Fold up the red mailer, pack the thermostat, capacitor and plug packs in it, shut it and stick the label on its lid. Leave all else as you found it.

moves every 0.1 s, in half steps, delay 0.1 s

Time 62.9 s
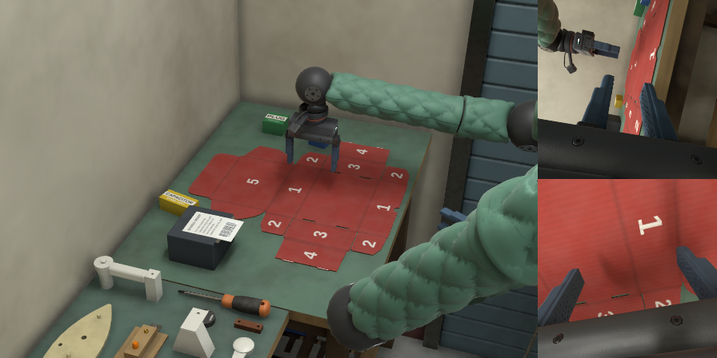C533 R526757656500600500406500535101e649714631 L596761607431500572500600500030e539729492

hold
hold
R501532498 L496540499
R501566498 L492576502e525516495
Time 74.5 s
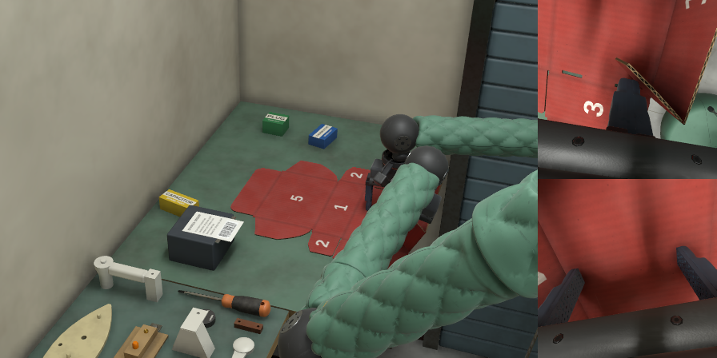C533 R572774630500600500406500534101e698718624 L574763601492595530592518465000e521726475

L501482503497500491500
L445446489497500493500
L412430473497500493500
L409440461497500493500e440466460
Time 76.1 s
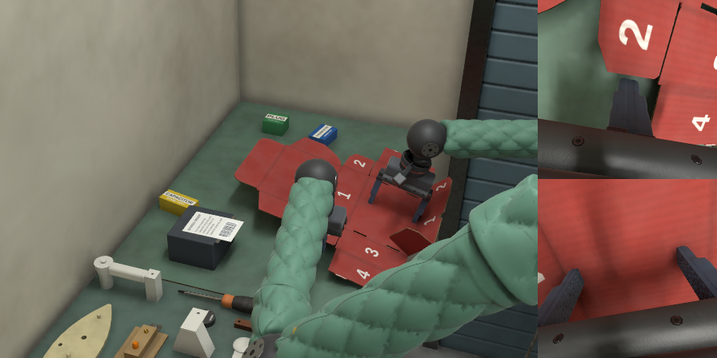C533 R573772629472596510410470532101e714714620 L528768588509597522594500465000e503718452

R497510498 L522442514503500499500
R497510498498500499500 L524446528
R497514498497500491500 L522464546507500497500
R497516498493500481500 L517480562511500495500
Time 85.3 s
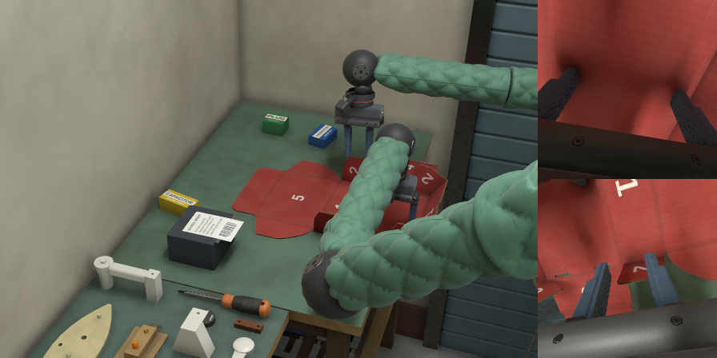C533 R554750658501597477407509536057e677700643 L568774619500600499594500465100e528717500

R509482516505500496500
R508482517506500494531
R509484516506500494500
R509484516505500496500
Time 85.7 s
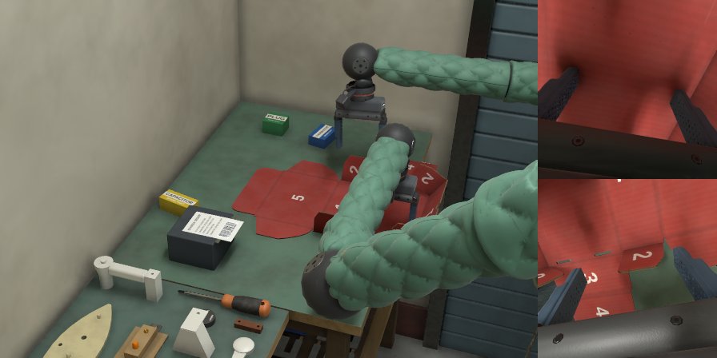C533 R555747662505598481407511536110e676697645 L568774619500600499594500465100e528717500

R506488509502500497500
hold
hold
hold
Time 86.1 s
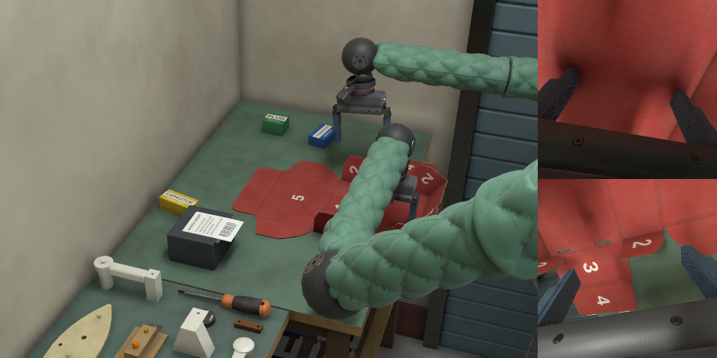C533 R557746664506598483408512537110e676696646 L568774619500600499594500465100e528717500

hold
hold
R501498496
hold
R499498497
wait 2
R504534498 L499516497
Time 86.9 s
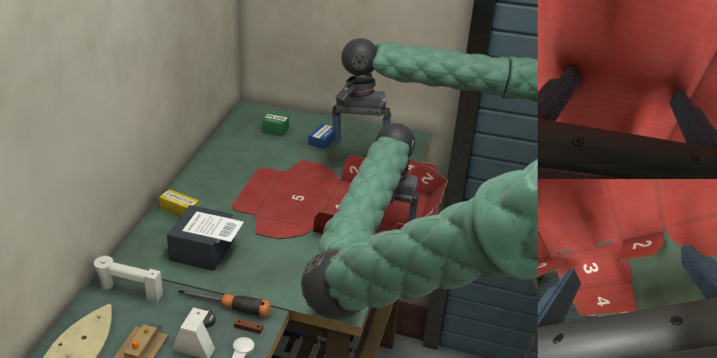C533 R556746664506598483408512536110e676696646 L568774619500600499594500465100e528717500

R508570496 L499518497
R511582495500498500500
R513562499
R519532493e508516488
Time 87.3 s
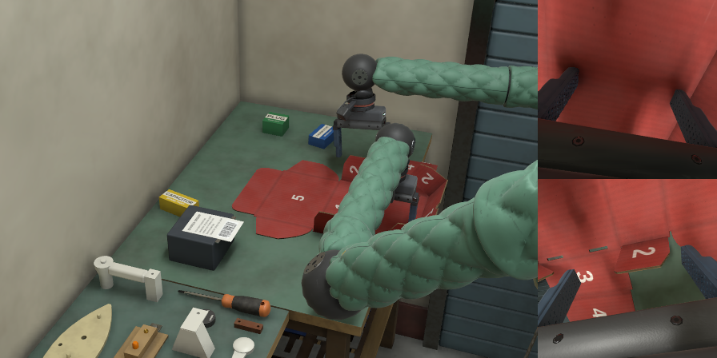C533 R558758664507598483408513536110e677699643 L568774619500600500594500465100e528717500

R524498489e516506494
R528474487
R533470486
R537472484
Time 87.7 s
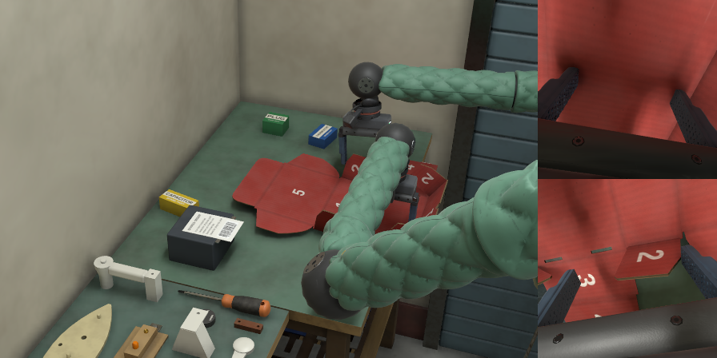C533 R562759662505598483407511536110e683699643 L568774619500600500594500465100e528717500

R540472483
R544476481 L498520496
R545484479
R547490481
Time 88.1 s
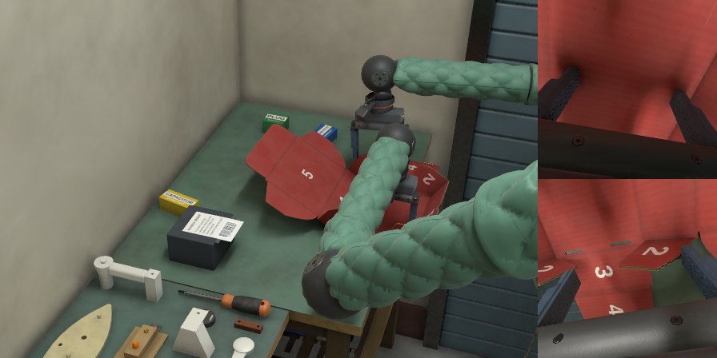C533 R570754659505598483407511536110e692695644 L569774619500600500593500464100e528717500

R548496479
R547504481
R545510479499500494500
R545514479494500487500
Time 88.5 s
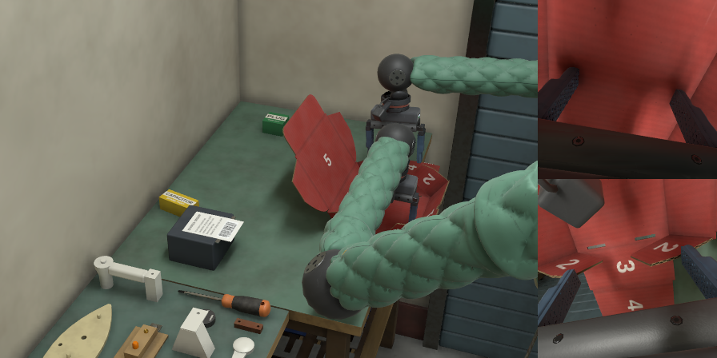C533 R577753656505599484407510536110e699692644 L569774619500600500593500464100e528717500

R541518482492500480489
R521520490497500491500
R499524497504500505473
R483520503508500517500
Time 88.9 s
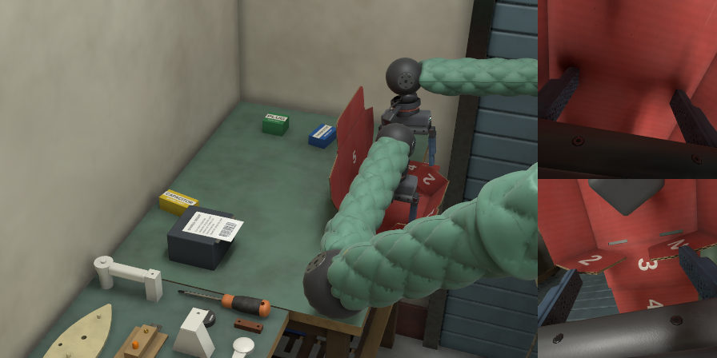C533 R584755654508598482408514536088e703690643 L569774619500600500593500464100e528717500

R476520503509500523500
R481520492506500516503
R486522481501500506506
R490522472
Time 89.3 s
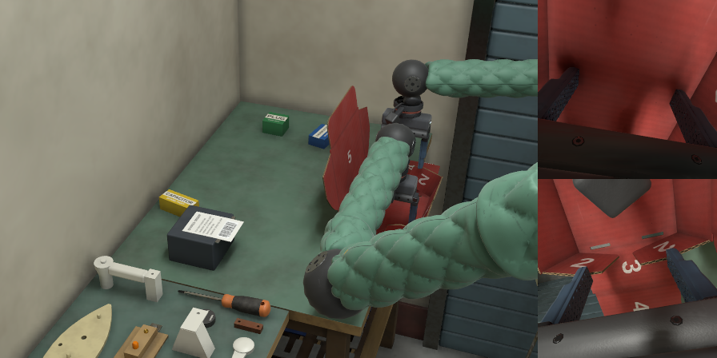C533 R580755655496599487407501536084e706691642 L569774619500600500593500464100e528717500

R491526470498500499503
R491526470
R496526473
R499524483
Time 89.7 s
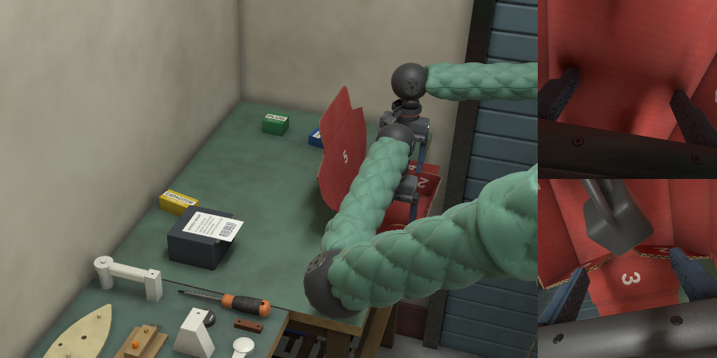C533 R578755650495599487407500536088e705692642 L569774619500600500593500464100e528717500

hold
hold
R505518496501500496500
L498512496500498500487
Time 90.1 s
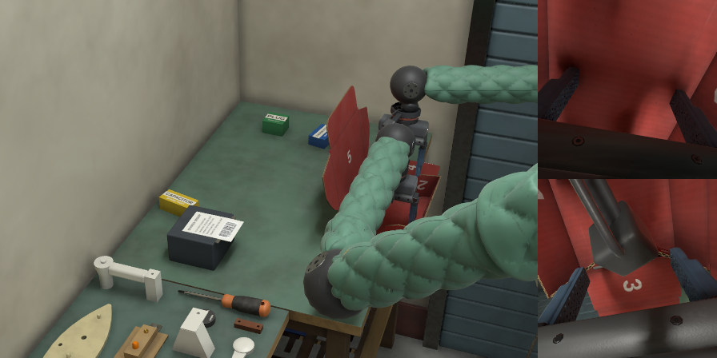C533 R577756648494599487407500536088e705693641 L569774619500600500593500464100e528717500

R504518498 L501472496e492490504
L504424493500498500473e482478509
L508384491e477470513
L507384483500498500482e477474509
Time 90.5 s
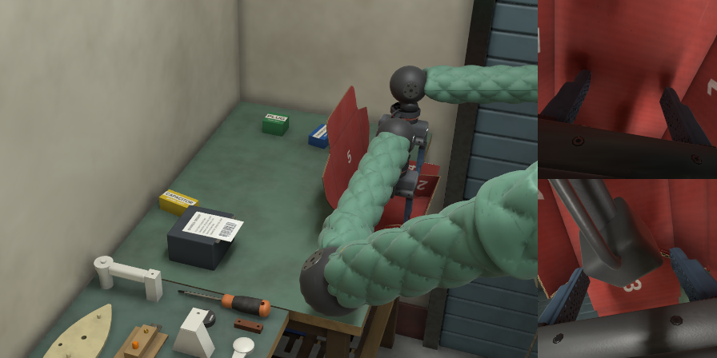C533 R577756648494599487407500536088e705693641 L569768619500600500594500465072e526715501

L501418467504486498500
L497450447505472496482
L491480431506464494500
L490492426506462494482
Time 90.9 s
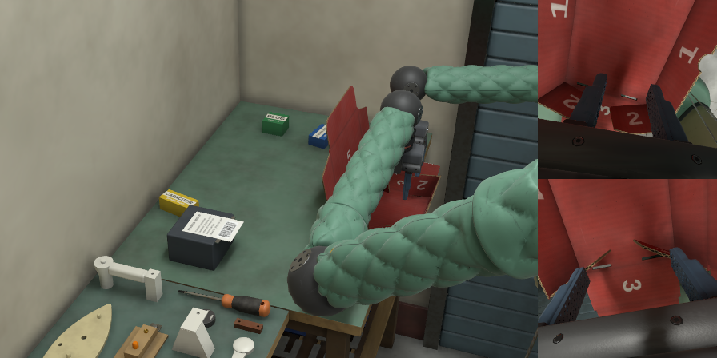C533 R577756648494599487407499536088e705693641 L569750613501600502597499474037e521715496

L488498420508460496500
L489500423508460496481
L489504423506462494500
L488508425506462494500
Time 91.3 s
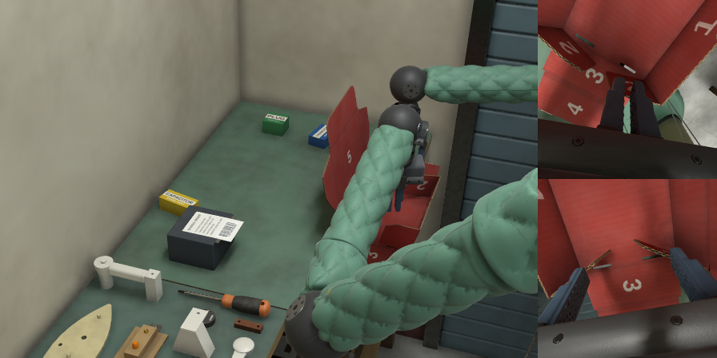C533 R577756648495599487407500536088e705693641 L567749597504600509600496503000e520724479

L487516426508462496500
L486524428508460496500
L486530431508460496500
L487534433508462496500
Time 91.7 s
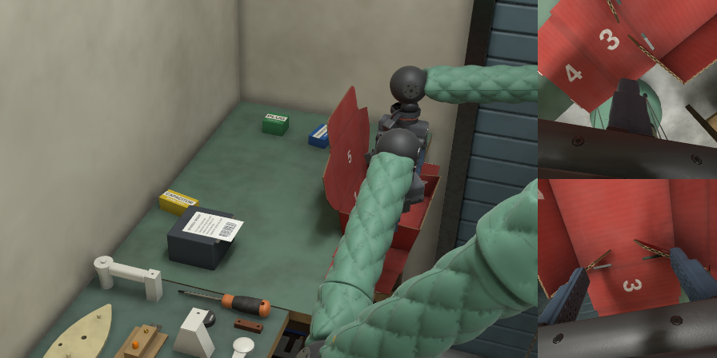C533 R577756648495599487407500536088e705693641 L564753580504599516594491534000e524735454

L487536433508462496500e522528409
L485538432507460493500e524524406
L483538431507460493500
L485538432508462496500
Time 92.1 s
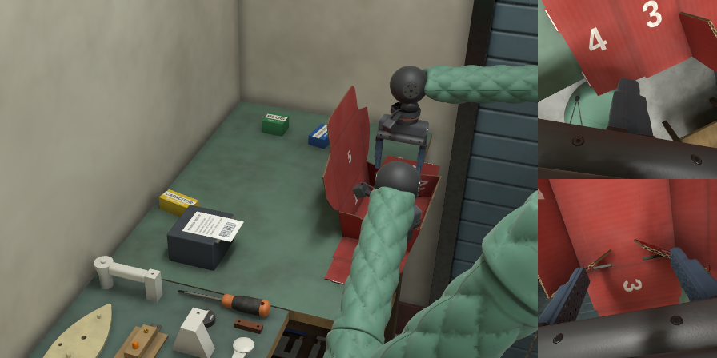C533 R577756648495599487407500536088e705693641 L560761566503597522580484558000e530740434

L487542441508462496500
L491546453508462496500
L493556471508460496500
L498564489508462496500
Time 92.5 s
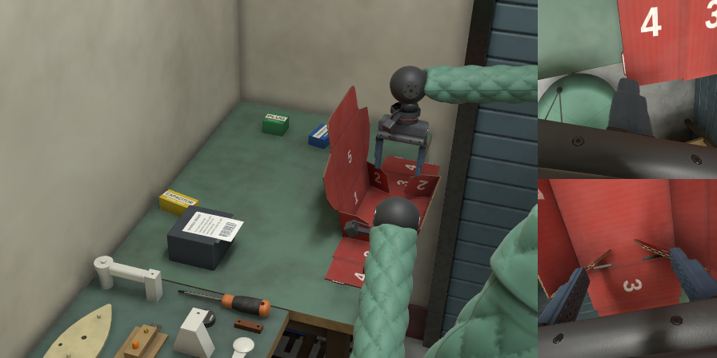C533 R577756648495599487407500536088e705693641 L558770555499596528560478577000e540745418

L501560503507466497500
L504540512507474497500
L506496516507486497500
L506454513507496497500e496500514
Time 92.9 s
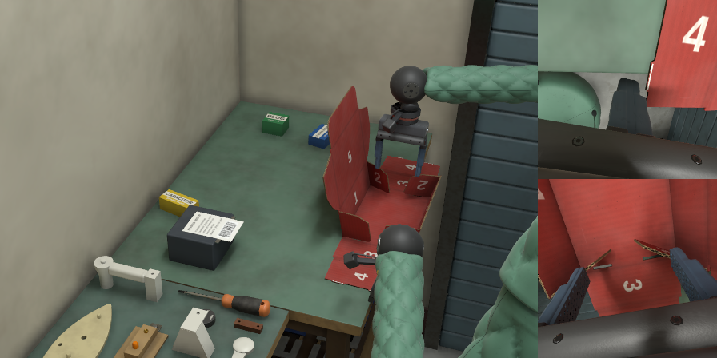C533 R577756648495599487407500536088e705693641 L558781556496595531542473587000e548748415

L506426516509502497500e483496518
L509420523512504496500e487498523
L513422531512504496500e492502533
L516426537512502496500e496502543
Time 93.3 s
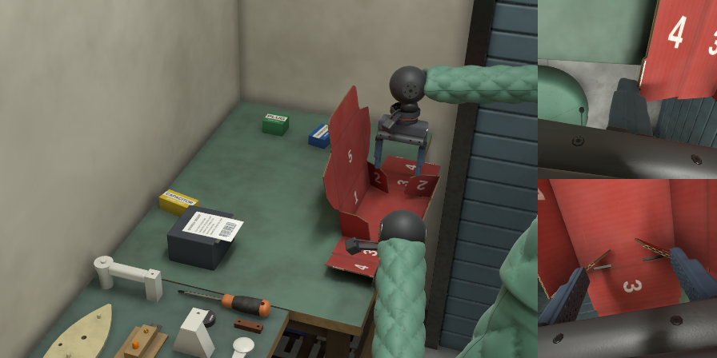C533 R577756648495599487407500536088e704693641 L559769559497593537541467585000e547748418

L518430545512502496500
L519436551513504494514
L522440560514504493500
R506518499501500496491 L524448564516504494540
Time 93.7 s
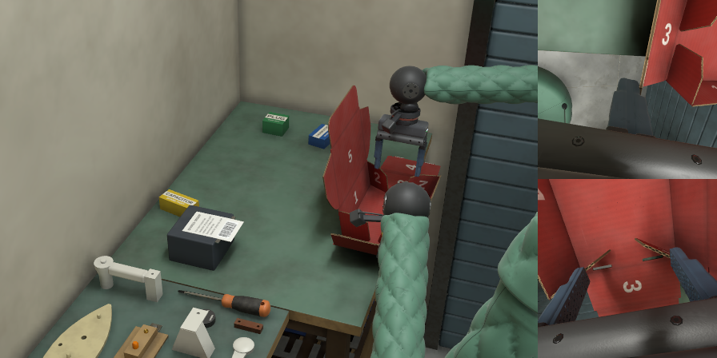C533 R577756648495599487407500536088e705693641 L563754568501589545541459581000e547749427

R504520498501500498500 L525462570516504494538
R504520498503502502486 L527480571517504492540
R502520497504502505500 L530496573520504492500e520506542
R501518498504502505492 L531510569519504493492e520504535
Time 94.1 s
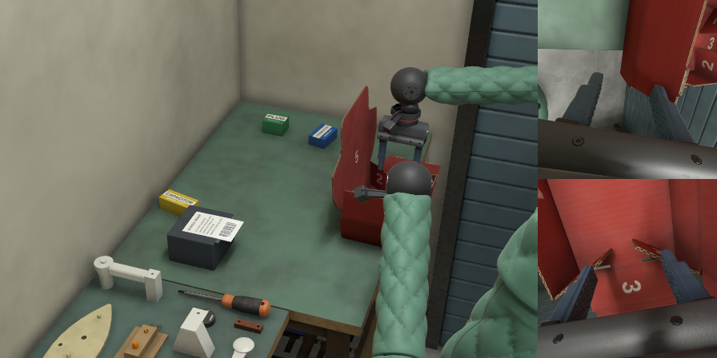C533 R577757649492599488407497537070e706693641 L568747585508583556540446574065e552751440

R501520498502502504500 L524512554512502496500
R501518498502502504500 L517508540506500499505
L505518532504500505500
L493530529504500512512
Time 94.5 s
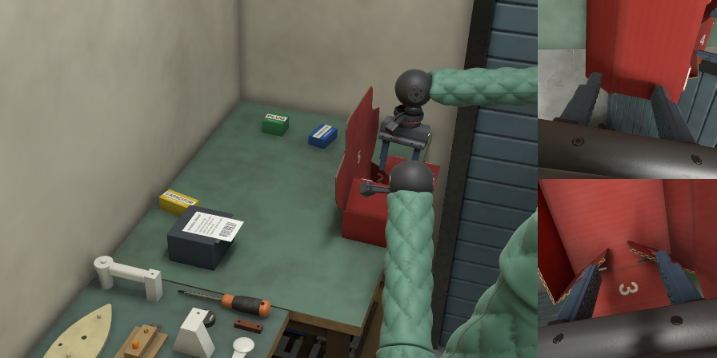C533 R576757649487599490408492537061e708693640 L573749595510578561539440570055e555751444

L481538528493496522500
L478536526483492529490
L476534522479490532500
L473534516477488531490e488486557
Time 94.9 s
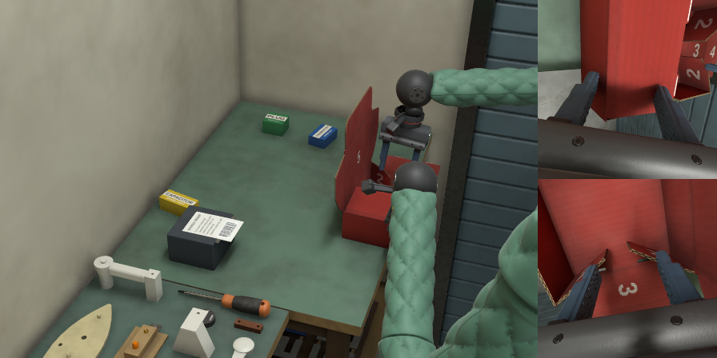C533 R576757649487599490408491538061e708693640 L569757602495582557547452574061e555750453

L469538511476486532500
L467538507479486532483
L465534498479484532500
R502516489499500497500 L468528498481484528500
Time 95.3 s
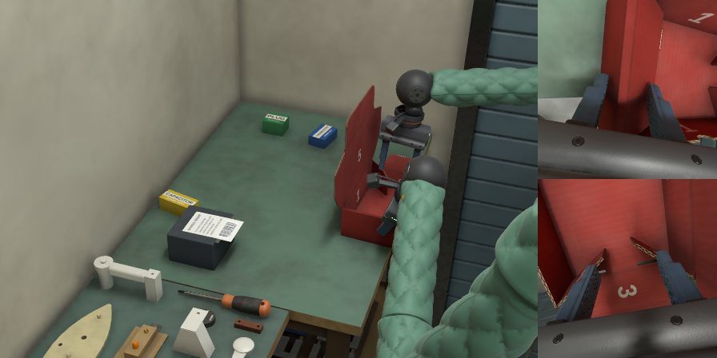C533 R576757650487599491408491538062e708692640 L564763603474587542548473584035e553748461

L480520494481486521500
L493514493482488512500
L501510496483490508500
L501510496484490506500
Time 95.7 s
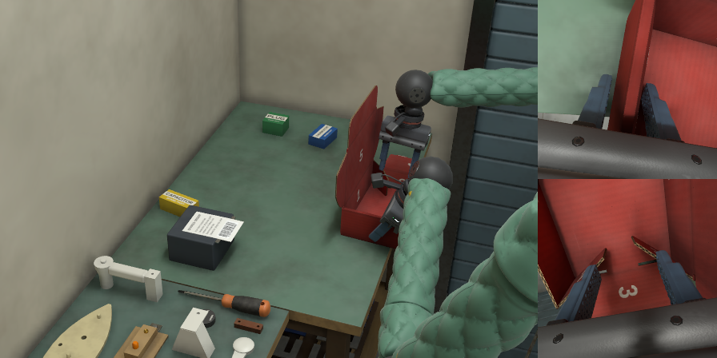C533 R576758649488599491408492538061e708693640 L560768603457586527542492591034e554746468

L500506493
L498504489494498501465e494496508
L493502481
L491502477
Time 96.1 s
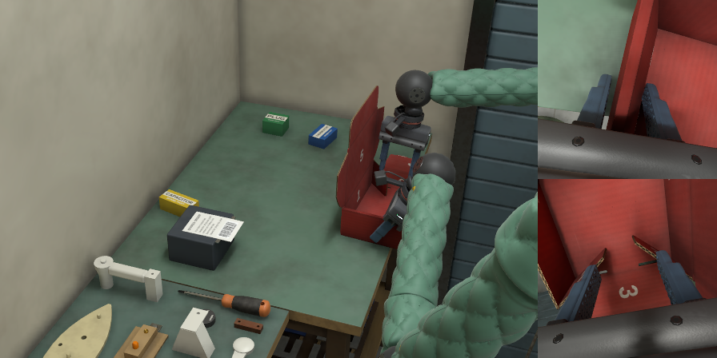C533 R576758649488599490408492538061e708693640 L560769603454587519538500593035e555745472

L492502480
R504516498 L494502484
hold
hold
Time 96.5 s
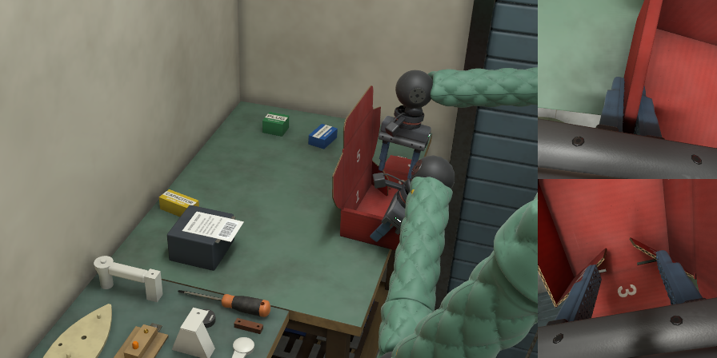C533 R576757649487599490408492538061e708693640 L559769601454586520539499592009e554746470

R517488514499506497493
R530462530497514498475
R546460536495526497500
R551472532492536497471
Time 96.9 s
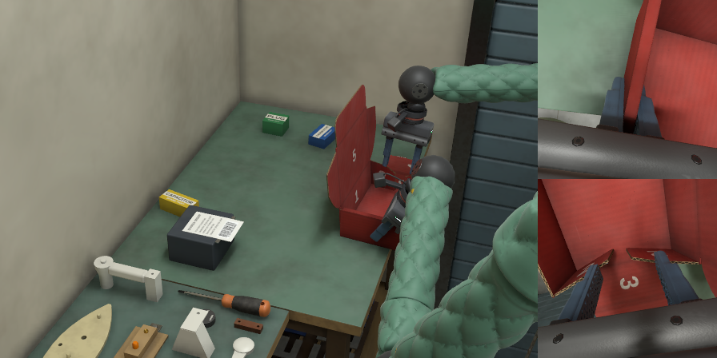C533 R580753653487599489410493544037e713687642 L559769601453586519539500592009e554746470

R554484527491538496500e541474496
R552486530491538496483
R549494531491538496500
R545500533489540498500
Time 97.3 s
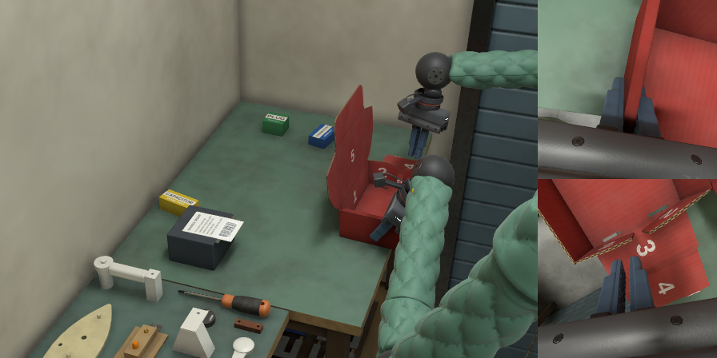C533 R590751659486598487423498564000e720682641 L559769601453586519538500593009e554746470

R543510536491540499500
R539516538492538497500
R534522539491538496500
R531526540491538496500
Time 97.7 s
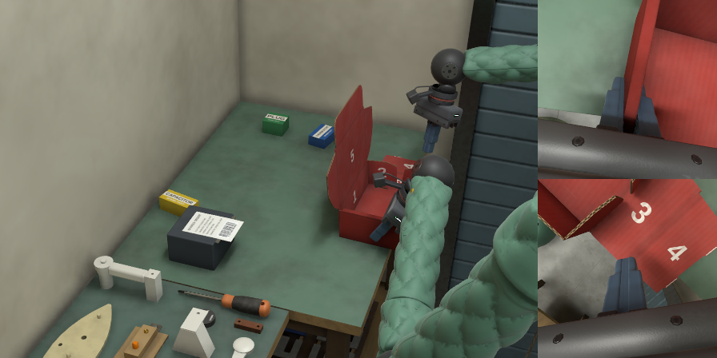C533 R600753668484597484448505585000e727676640 L558769600453586519538500593009e554746470

R530530542492540497500
R533532541492540497500
R531530540491538499500
R528530541492538497500
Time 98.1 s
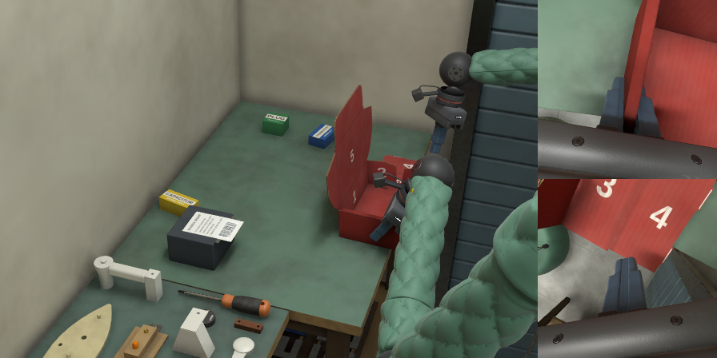C533 R605760676481597483471511595000e729676639 L558769600453586519538500593009e554746470

R528534541491538496500
R524534536492538497500
R519538525492538497500
R514546514492540497500
